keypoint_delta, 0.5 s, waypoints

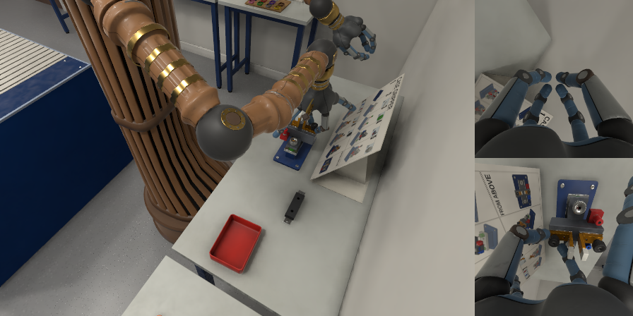R 274 687 709, 15 99 5, -30 0 96, 28, tips 0 -24 178, 146 0 158, 0 24 179, -146 0 158. L 531 607 1055, 79 60 -8, 32 -29 90, 19, tips 0 19 179, 20 0 179, 0 -19 179, -19 0 179. Base. Camera 845, 0 78 63, 100 0 0

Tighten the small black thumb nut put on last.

R501500500495500510503500490t500506501i500500500m500495500r500500500 L500500500t500501500i500501500m500500500r500500500 B500500500
